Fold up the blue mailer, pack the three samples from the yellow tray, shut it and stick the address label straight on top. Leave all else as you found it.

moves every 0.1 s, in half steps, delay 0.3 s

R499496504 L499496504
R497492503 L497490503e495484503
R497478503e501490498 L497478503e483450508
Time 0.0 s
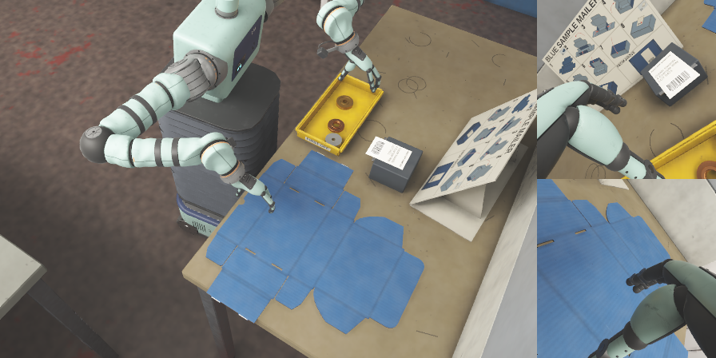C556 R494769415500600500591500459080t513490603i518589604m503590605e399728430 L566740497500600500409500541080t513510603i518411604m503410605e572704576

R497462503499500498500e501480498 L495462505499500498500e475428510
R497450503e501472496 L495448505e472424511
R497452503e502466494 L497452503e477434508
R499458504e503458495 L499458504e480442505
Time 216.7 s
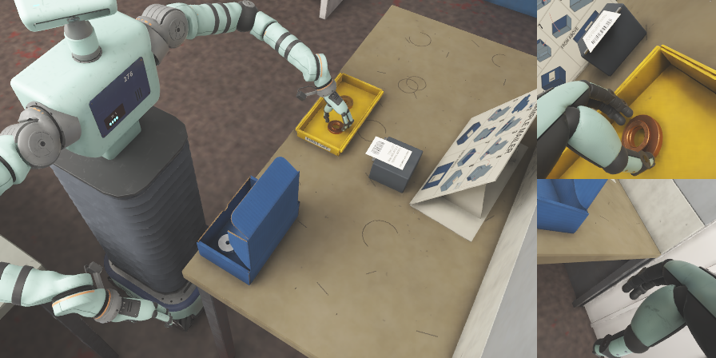C556 R440757332507600499600493496061t513502605i518576606m504577605e345692341 L556786498502600499416503554047t513490604i518430605m504431605e483733563

hold
Lt501500500i500500501m500499500
Lt500503500i500497500m500496500
L498496499
Lt500503500
L498496501t500501500m500500499
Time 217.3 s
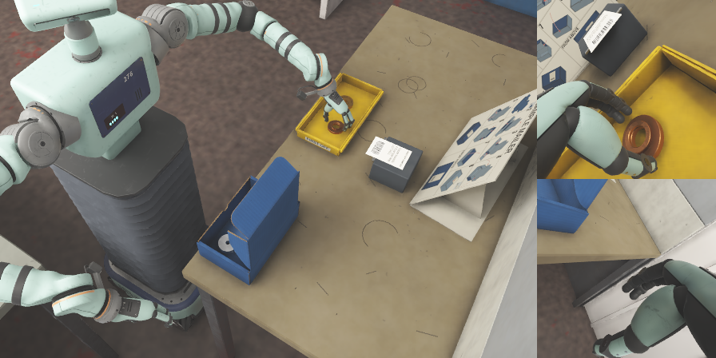C556 R440757332507600499600493496061t513502605i518576606m504577605e345692341 L557785498502600498416503554053t513494604i518427606m503428605e483733563

Lt500504500i500496500m500497500
L498496501
hold
L499496502
L500500500
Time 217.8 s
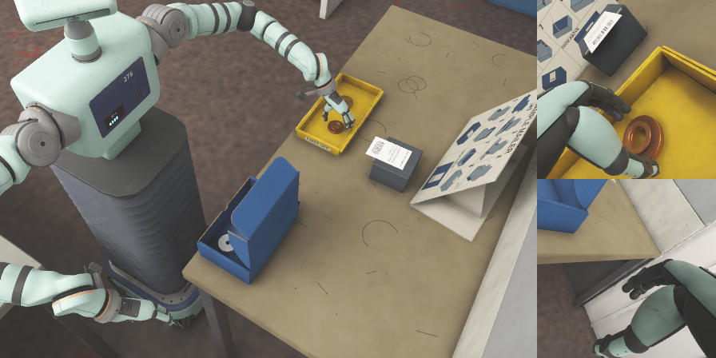C556 R440757332507600499600493496061t513502605i518576606m504577605e345692341 L556785498502600498416503554062t513498605i518423605m503423605e483733563

L500508500
L498514499
L498516499
L499510502
L499502502
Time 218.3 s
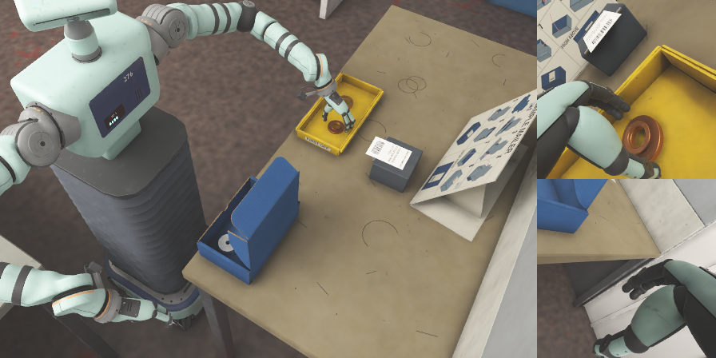C556 R440757332507600499600493496061t513502605i518576606m504577605e345692341 L557786498502600498416503554066t513500604i518421605m503422605e484734562

hold
Lt500499500i500501500
Lt500494500i500507500m500506500
Lt500488500i500512500m500512500
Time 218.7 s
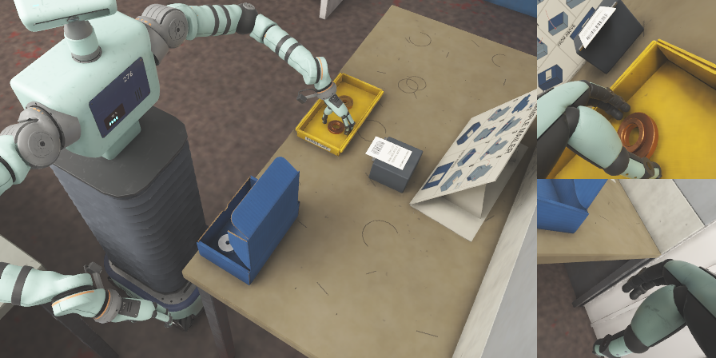C556 R440757332507600499600493496061t513502605i518576606m504577605e345692341 L557788498502600499416502554066t513500604i518421605m503422605e483735562

L498500501500500500500t500487500i500513500m500512500
Lt500487500i500505500m500507500
Lt500499500i499500500m500501500
Lt500492500i499504500m500502499
Lt501485499i499510499m500505499
